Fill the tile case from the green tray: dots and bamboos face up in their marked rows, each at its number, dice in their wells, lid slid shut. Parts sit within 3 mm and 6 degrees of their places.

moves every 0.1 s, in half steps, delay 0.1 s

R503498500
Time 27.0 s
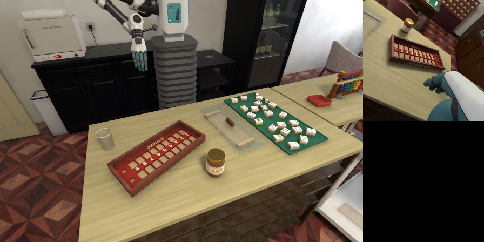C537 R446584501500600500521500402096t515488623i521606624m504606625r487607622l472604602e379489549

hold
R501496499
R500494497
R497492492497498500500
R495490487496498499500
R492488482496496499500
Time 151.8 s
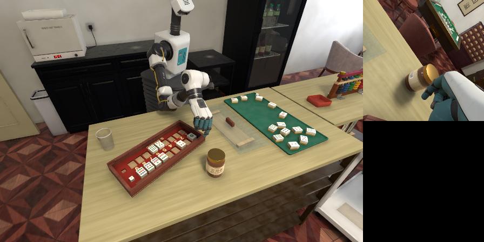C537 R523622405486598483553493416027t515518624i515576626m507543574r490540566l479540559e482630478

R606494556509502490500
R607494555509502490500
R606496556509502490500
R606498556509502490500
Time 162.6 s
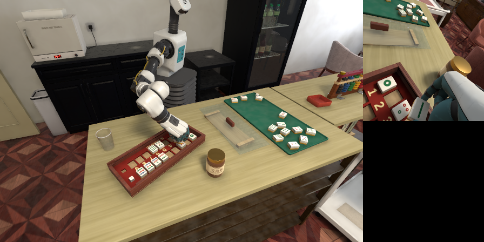C537 R494630400499598520596507474021t515521624i515570625m507545563r490543556l478542551e447600468

B508511491
B515519483
B521526476
B527534470
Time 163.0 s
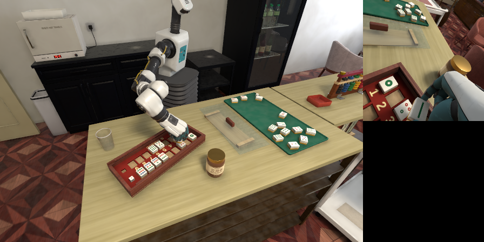C537 R494630402500598520595507470021t515521624i515570625m507545563r490543556l478542551e450600473

B532540465
B536545460
B540549456
B543553452
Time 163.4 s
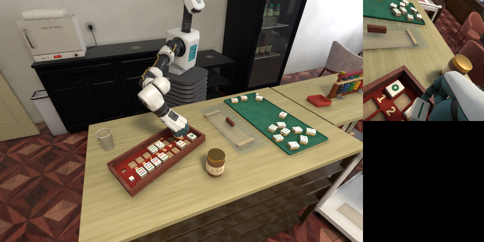C537 R494630409502598520591507459021t515521624i515570625m507545563r490543556l478542551e458600484

B545555451
B546556450
B546556450
B546555450
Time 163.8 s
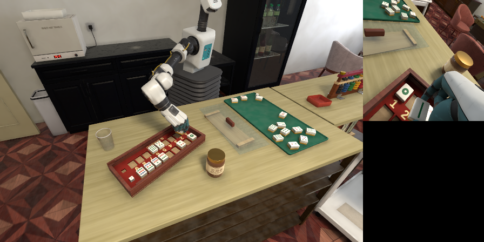C537 R496630417504598519585507448021t515521624i515570625m507545563r490543556l478542551e467600494

B545554451
B542550454
B537546458
B532541463
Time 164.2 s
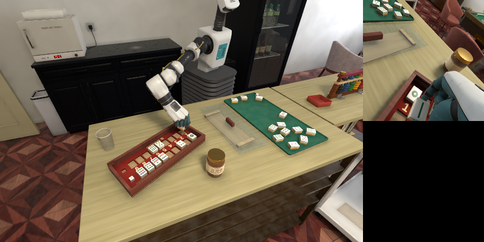C537 R498630424507598519578507437021t515521624i515570625m507545563r490543556l478542551e481600505

B528536468
B523529475
B517521481
B510513488
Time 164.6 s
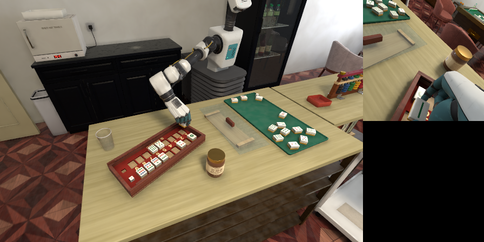C537 R500630429508598518571507430021t515521624i515570625m507545563r490543556l478542551e491600512

B505506495
hold
hold
hold
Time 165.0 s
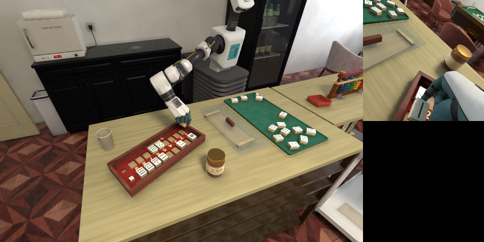C537 R499630430509598518571507430021t515521624i515570625m507545563r490543556l478542551e492600512

hold
R498516509499500501500
R489538515497500503500
R487552515499502504500
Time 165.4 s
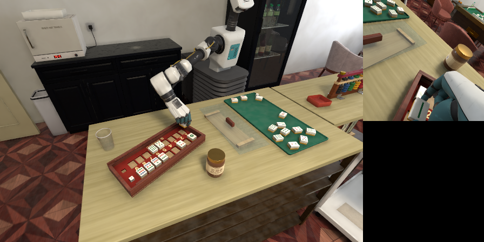C537 R499634431508598517571507430021t515521624i515570625m507545563r490543556l478542551e490600515

R492548512497502503500
R499538507
R500526506
R502512504
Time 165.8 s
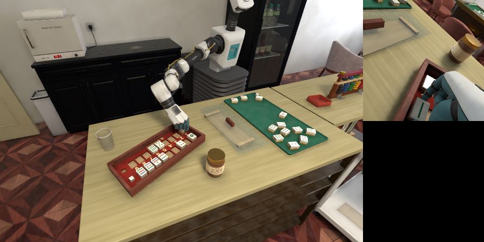C537 R498642431507598516570507429021t515521624i514570625m507545563r490543556l478542551e488602518

hold
hold
hold
Rt502515497i502487497
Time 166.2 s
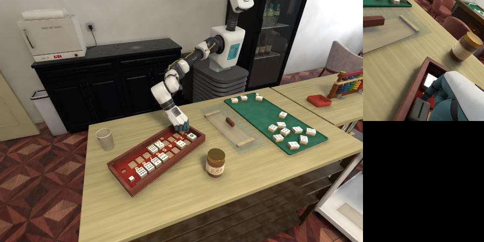C537 R498643431507598516570507429021t514521624i514570625m507545563r490543556l478542551e488602518

hold
R502494504
hold
R502494504
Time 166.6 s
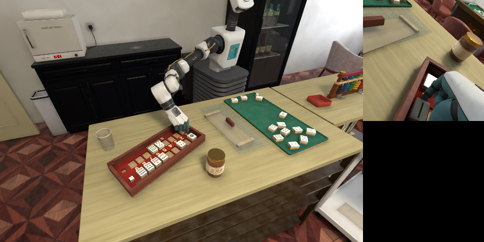C537 R498643431507598516570507429021t515521624i515570625m507545563r490543556l478542551e488602518

hold
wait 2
R502494504t501508499i501493499
R502492504t500501500i500499500
R503490503t500498500i500502500
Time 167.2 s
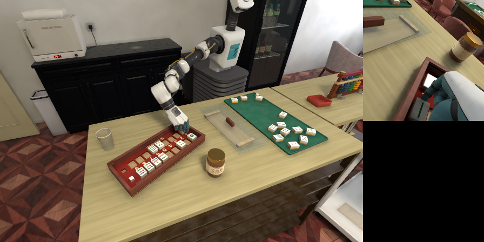C537 R498643431507598516570507429023t515520624i515571626m507545563r490543556l478542551e488602517

R503488503t500496500i500504500
R502482504i500504500
R502476504
R506458505i500502500m500499503r500498502l500499502
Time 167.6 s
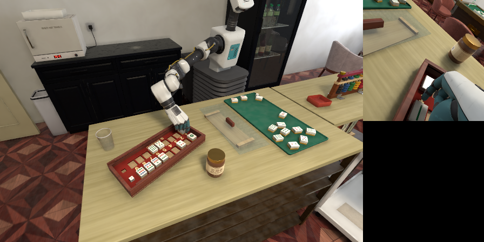C537 R498641431507598516570507429028t515517624i514575625m507545563r490543556l478542551e488602517

R516448504497496500500m500499507r500499504l500499503
R548446498493490502500m500499508r500498507l501497504
R583458492489484501500t500501500m500500506l501499505
R611474488486482501500m499500504r499500504
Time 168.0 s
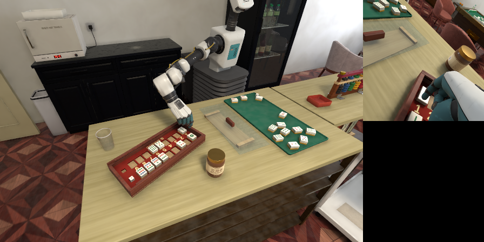C537 R506631430505599513574505433028t515517624i514576626m507543571r490541562l479539556e490601515

R620486485483480501500m499500503r500500502l500500503
R622494484483478501500m500500502r500500502
R622496484483478501500l500500502
R624496483483478501500r500499501
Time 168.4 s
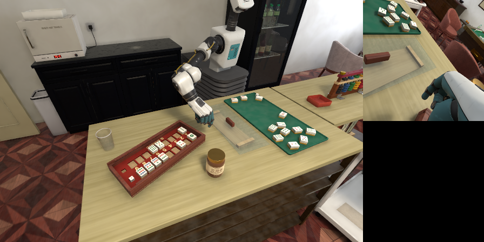C537 R527630426504600504582499443028t515517624i515576626m506543574r490541565l479539558e497608512

R622496484482480502500r500499501
R622496484482480502500
R623496487483478501500
R626496490483478501500
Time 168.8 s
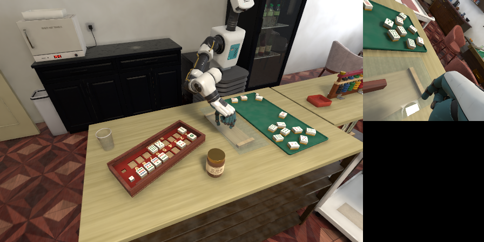C537 R554630422503600491590494457028t515517624i515576626m506543574r490540566l478539560e520618505

R624498494483478501500
R622498503483480501500
R624498510483478501500
R621496516483480501500
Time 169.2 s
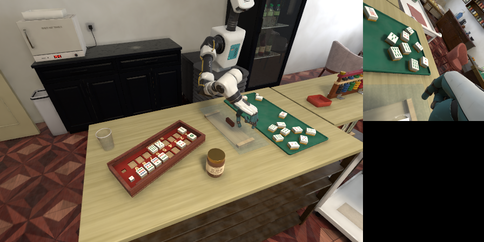C537 R576630420504598482595491470028t515517624i515576626m506543574r490540566l478539560e535621503

R621496521483478501500
R621496524482480502500
R623496525482478502500
R623498525485478502500
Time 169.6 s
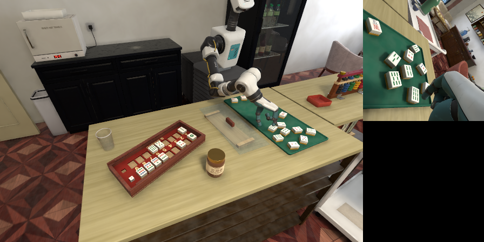C537 R603630424507595470599489488028t515517624i515576626m506543574r490540566l478539560e558625505

R620498526485478502500
R622500527483480501500
R619502524483480501500
R611510523483480501500
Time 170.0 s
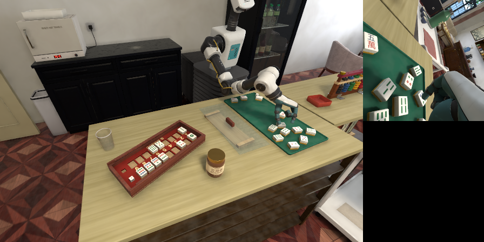C537 R628631428511591461599490503028t515517624i515576626m506543574r490540566l478539560e575623510

R596522520486482501500
R564536515489486501500
R534540510493492499500
R512528505496496499500
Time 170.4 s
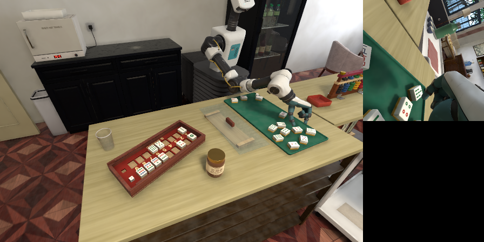C537 R642637431514588455599491514028t515517624i515576626m506543574r490540566l478539560e583623515

hold
hold
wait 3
R499498501
hold
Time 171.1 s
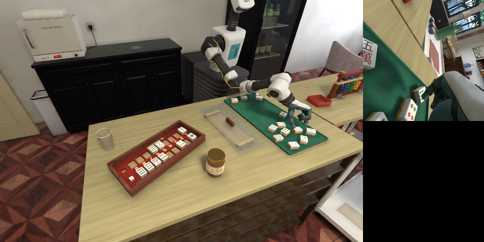C537 R642639431515588455598491515028t515517624i515576626m506543574r490540566l478539560e583624515

R499498501
hold
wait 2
R501506501507500501500t500498500i500502500
R500516500513498504500
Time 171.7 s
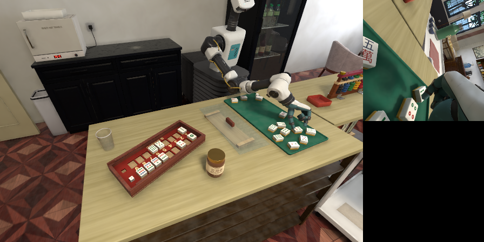C537 R642639431515588455598491515028t515517624i515576626m506543574r490540566l478539560e583624515

R500520500511498502500
R499516501
R499508504
R499502504500500500500
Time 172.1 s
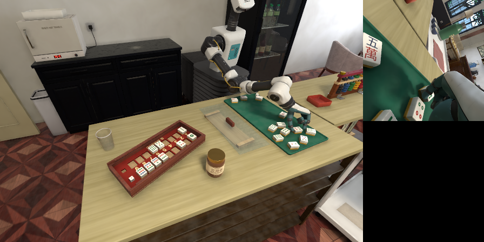C537 R642644430514591461598491515030t515516624i515578625m506543574r490540566l478539560e583622513

R500496503
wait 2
Rt500506500i500494500
R500498503
Ri500494500
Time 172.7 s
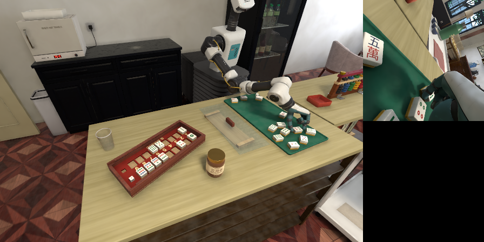C537 R642644431514591461598491515026t515518624i515575626m506543574r490540566l478539560e582622513

Rt500504500i500494500
Rt501501500i501497500
Rt501507498i501492498m500500499r500500499l500500499
Rt501513497i502487497m500500497r500500497l501500497
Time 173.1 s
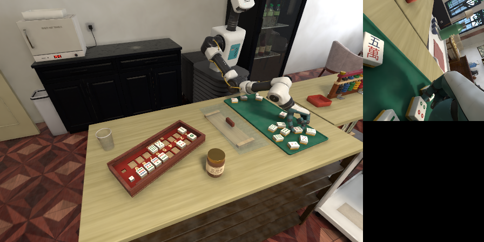C537 R642644431514591461598491515022t515521624i515571626m507543574r490540566l478539559e582622513

Rt501515497i502486497
Rt501515497m500500497r500500497l501501497
R500494503m500500497r500500497
R500492503i501486497m500500497r500500497l500500498
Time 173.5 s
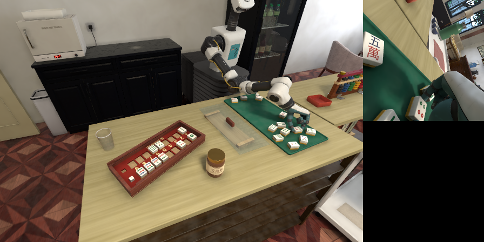C537 R642644431514591461598491515020t515522624i516571625m507543570r490540562l479540556e582622513

R501490501m500500497r500500497l500500498
R500478503
R500460503m500500497r500501497l500501498
R486440501
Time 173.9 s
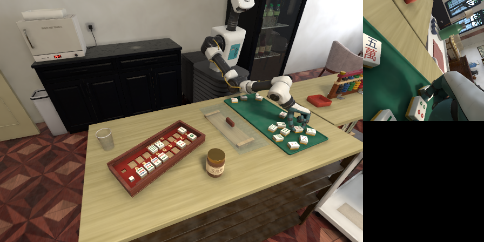C537 R642641430515591461598491515020t515522624i515571625m507544566r490540558l479541553e583621513

R463432496
R432440489m500501498r499501499l500501498
R404464483
R390486481
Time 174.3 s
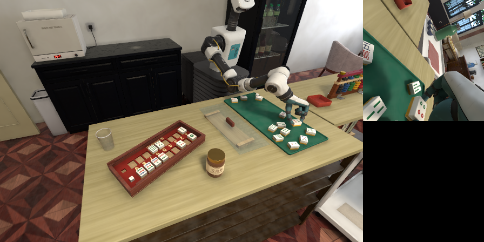C537 R633630429515591460598491515021t515522624i515571625m507544564r490541557l478542551e579619510

R386496480m500501499r500502499
R384496481
R386496480
R386496480
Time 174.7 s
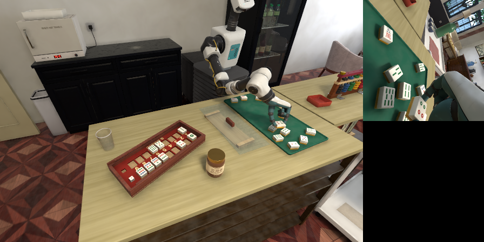C537 R607630424514591461598491515021t515522624i515571625m507545563r490543556l478542551e558622504

R386496480
R384496481500502500500
R387496481500506500500
R387496481500514500500
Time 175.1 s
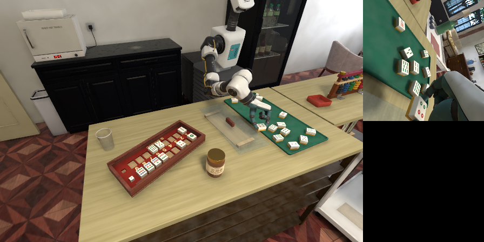C537 R587630420514591461599491514021t515522624i515571625m507545563r490543556l478542551e544621502

R387498481500524500500
R389496482500530500500
R390496481499532499500
R387496481499532499500
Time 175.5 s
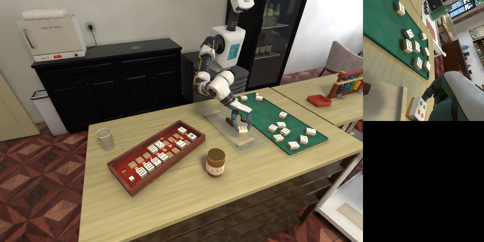C537 R562630415507591459599490495021t515522624i515571625m507545563r490543556l478542551e523619504

R387496481499532499500
R387496481499532499500
R389496480499534499500
R389496480499534499500
